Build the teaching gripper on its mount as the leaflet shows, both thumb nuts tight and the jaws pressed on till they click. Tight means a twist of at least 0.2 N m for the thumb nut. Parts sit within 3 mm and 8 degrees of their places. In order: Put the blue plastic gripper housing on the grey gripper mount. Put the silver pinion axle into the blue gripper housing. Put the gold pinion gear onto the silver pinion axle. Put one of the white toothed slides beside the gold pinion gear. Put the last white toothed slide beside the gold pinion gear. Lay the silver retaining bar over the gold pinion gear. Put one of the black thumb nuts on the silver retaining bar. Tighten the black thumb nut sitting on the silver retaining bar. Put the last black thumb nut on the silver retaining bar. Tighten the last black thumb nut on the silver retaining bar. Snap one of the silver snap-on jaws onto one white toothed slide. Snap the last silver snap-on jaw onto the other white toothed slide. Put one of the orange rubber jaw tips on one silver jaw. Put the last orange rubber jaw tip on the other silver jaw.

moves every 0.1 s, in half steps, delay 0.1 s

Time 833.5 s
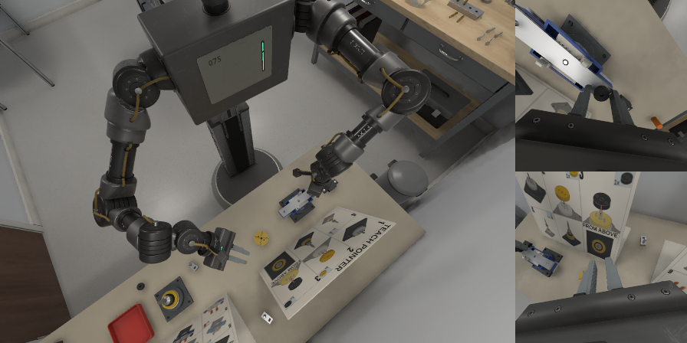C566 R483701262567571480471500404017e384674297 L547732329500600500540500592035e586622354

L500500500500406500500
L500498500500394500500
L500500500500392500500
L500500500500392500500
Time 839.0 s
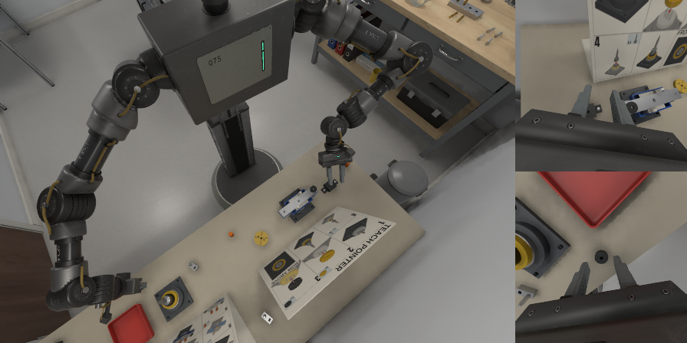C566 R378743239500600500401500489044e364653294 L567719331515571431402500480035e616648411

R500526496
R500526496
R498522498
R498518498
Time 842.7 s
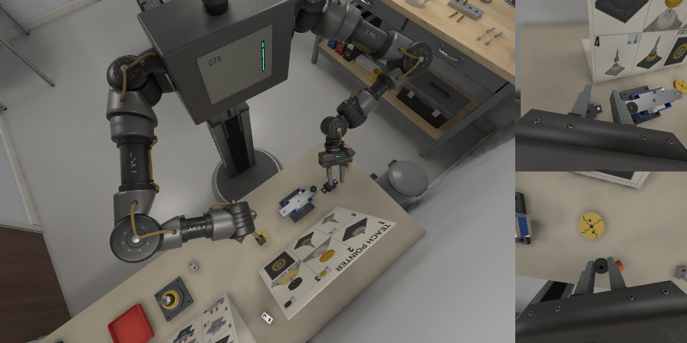C566 R482729290500600500454500411023e428636270 L567719331515571431402500480035e616648411

R602488552500472500500e614480525
R602488550500472500500e605490532
R592488545500474500500e593492535
R584488541500478498500
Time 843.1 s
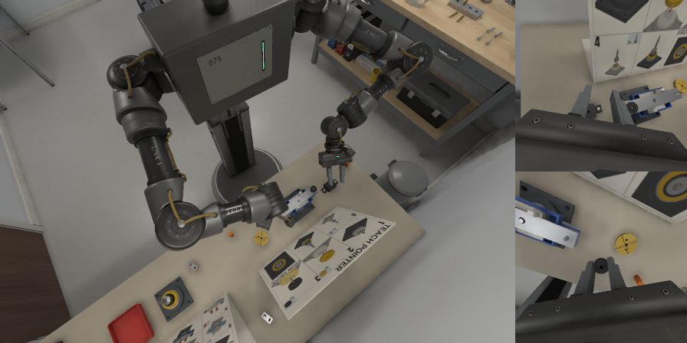C566 R502727300500600500472500404023e451632275 L567719331515571431402500480035e616648411

R567492533500482498500
R550498526500486500500
R533504515500490500500
R519510509
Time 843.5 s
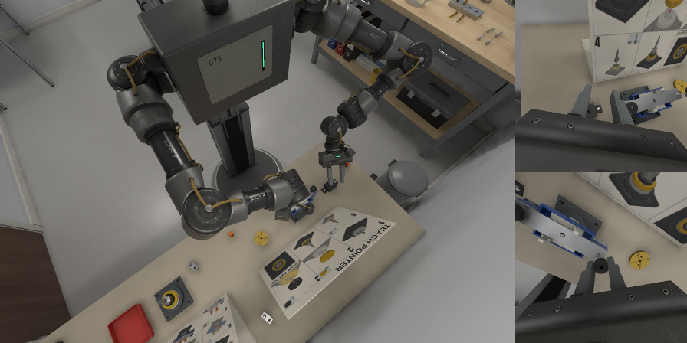C566 R514726306500600500483500401023e465631281 L567719331514571431402500480035e616648411

R506508504
hold
hold
hold
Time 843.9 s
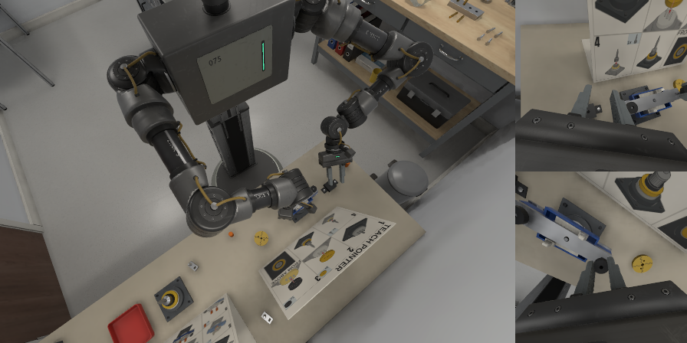C566 R516727307500600500485500401023e468632283 L567719331514571431402500480035e616648411

hold
R500502500
R500506500
R498510500
R498510500
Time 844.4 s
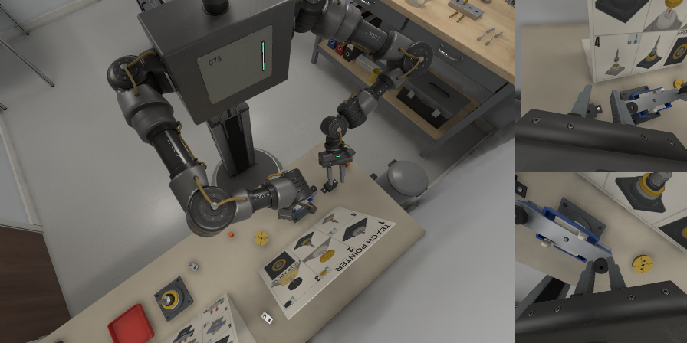C566 R517728307500600500485500401023e468633283 L567719331514571431402500480035e616648411

R498508498
R500508498
R500508500
R500508500
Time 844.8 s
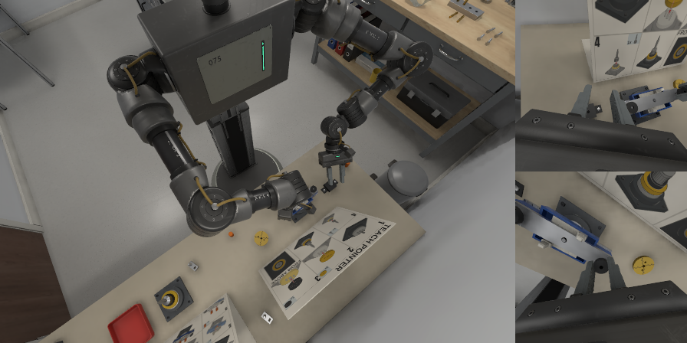C566 R516729307500600500485500401023e467634283 L567719331514571431402500480035e616648411

R500506500
R498506500
hold
hold
R500504502500542500500
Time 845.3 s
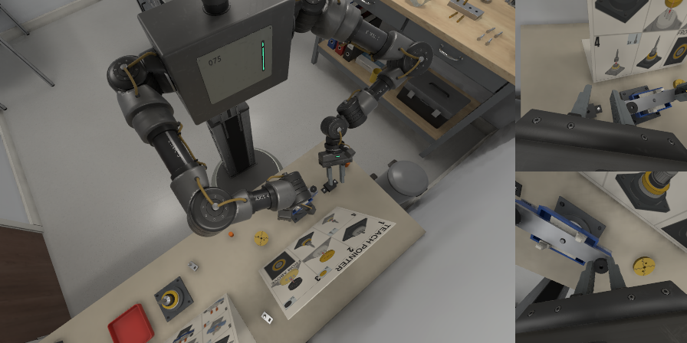C566 R516731307500600500485500401023e468635283 L567719331514571431402500480035e616648411

R500504502500586500500e492518501
R500504502500608498500e496508500
R500504502500612498500
R500504502502614500500e496502498
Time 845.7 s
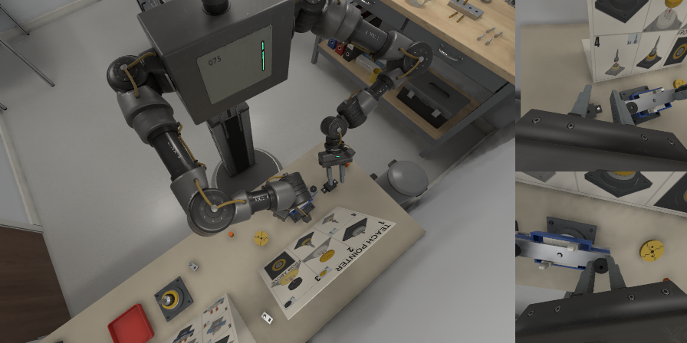C566 R516731307500600500443500418023e467636283 L567719331515571431402500480035e616648411

R500504502502614500500e500502500
R500504502502612500500e502496500
R500504502502612498500
R500504502500612498500e500500500
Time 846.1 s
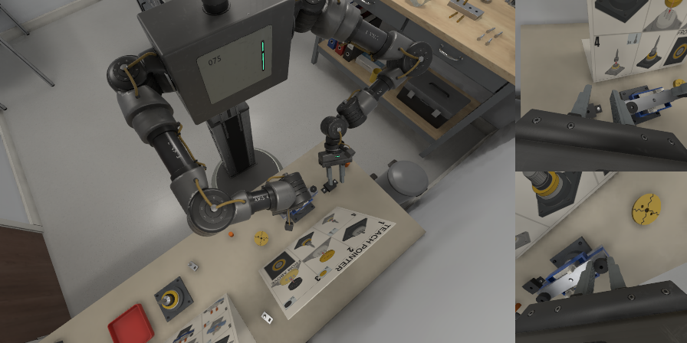C566 R516731307500600500404500473023e467636283 L567719331514571431402500480035e616648411

R500502502502614498500
R500502502502614498500e502498500
R502502502502612498500
R502502502500614498500e500500500
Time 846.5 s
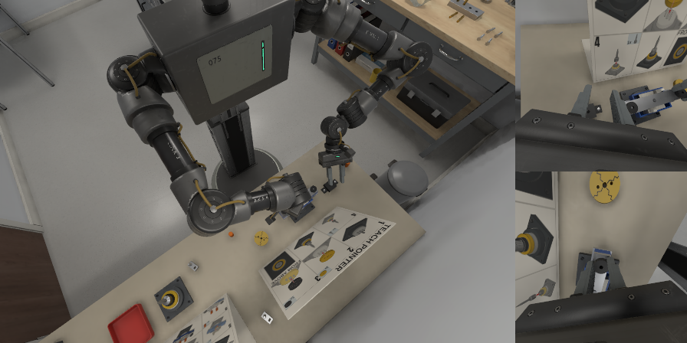C566 R516731307500600500417500556023e467637283 L567719331514571431402500480035e616648411

R502502502500614498500e500500500
R502502502502612498500e502496500
R502502502502612498500e500502500
R502502502500612498500e494506498
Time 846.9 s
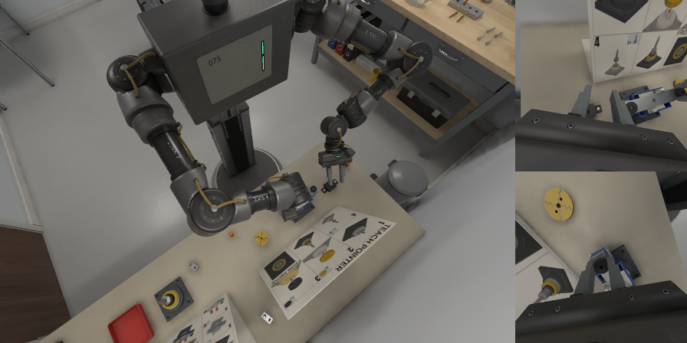C566 R516731307500600500481500598023e467636283 L567719331515571431402500480035e616648411

R502502502500612498500e498504500
R502502502500612498500
R502502500500606498500e490516499
R502502500500570498500
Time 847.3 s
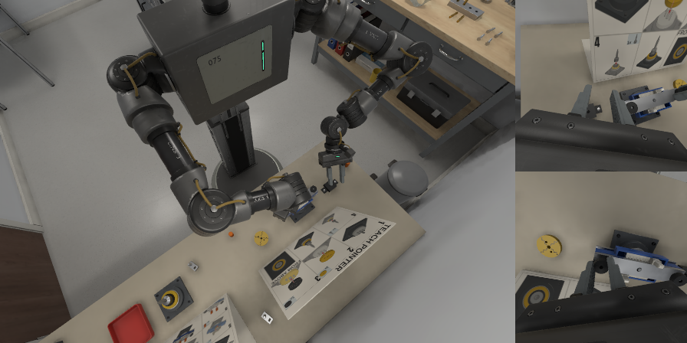C566 R516731307500600500555500583023e466637284 L567719331515571431402500480035e616648411

hold
hold
hold
R502502500500500498510
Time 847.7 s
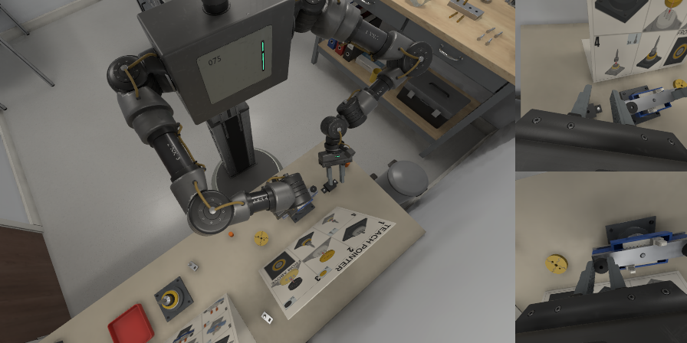C566 R516731307500600500578500563023e466639284 L567719331514571431402500480035e616648411

hold
hold
R500500500500500500500
R498500500500494500500
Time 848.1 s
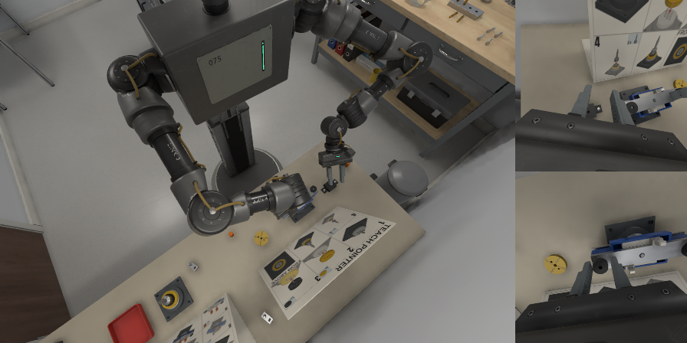C566 R516731307501600500578500563033e466639284 L567719331514571431402500480035e616648411

R498500500500454500500
R500500498500410500500
R502500500500386500500e512470499
R500500500498382500500
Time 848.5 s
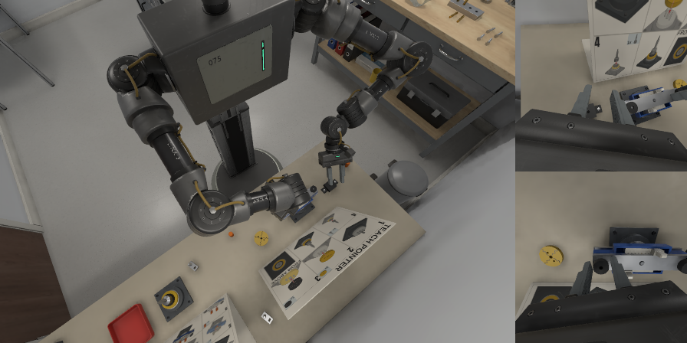C566 R516731307501600500555500583033e466638283 L567719331515571431402500480035e616648411

R500500502498380500500
R500498502500380500500e516466503
R500500500500380500500
R500500498500380500500
